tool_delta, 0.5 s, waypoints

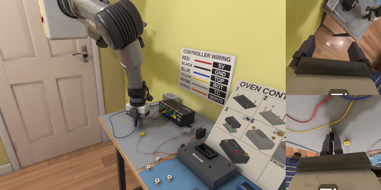R -26 432 690, 0 100 -1, 91 0 -41, 8. L -36 134 1174, 39 80 -46, -54 -21 -81, 94. Base. Camera 460, 0 38 92, 100 1 0

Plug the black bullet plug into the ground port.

R568508469500501538492 L500500500 B500500500
